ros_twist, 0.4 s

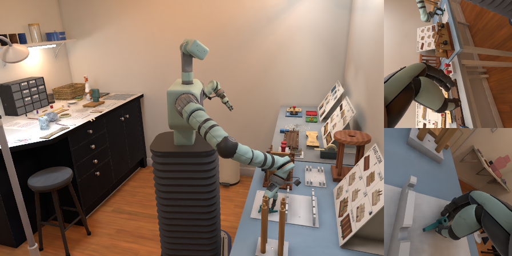R 402 -441 18, 0 -1 -100, -76 -65 1, 15, tips 13 25 104, 20 54 105, 5 52 105. L 234 485 222, 50 18 -85, -37 93 -2, 23, tips 13 -22 105, 20 -57 106, 6 -57 105. Base. Camera 236 -1624 818, -13 94 -33, 99 11 -6

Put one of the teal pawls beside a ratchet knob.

right_twist: {linear: {x: 0.000, y: 0.000, z: 0.000}, angular: {x: 0.00, y: 0.00, z: 0.00}}
right_gripper: {position: 0.009}
right_thumb: {thumb_x: 0.000, thumb_y: -0.002, thumb_z: 0.001}
right_index: {index_x: 0.000, index_y: -0.014, index_z: 0.000}
right_middle: {middle_x: 0.000, middle_y: 0.002, middle_z: -0.001}
left_twist: {linear: {x: 0.000, y: 0.000, z: 0.000}, angular: {x: 0.00, y: 0.00, z: 0.00}}
left_gripper: {position: 0.023}
left_thumb: {thumb_x: 0.000, thumb_y: 0.000, thumb_z: 0.000}
left_index: {index_x: 0.000, index_y: 0.000, index_z: 0.000}
left_middle: {middle_x: 0.000, middle_y: 0.000, middle_z: 0.000}
cmd_vel: {linear: {x: 0.000, y: 0.000}, angular: {z: 0.000}}
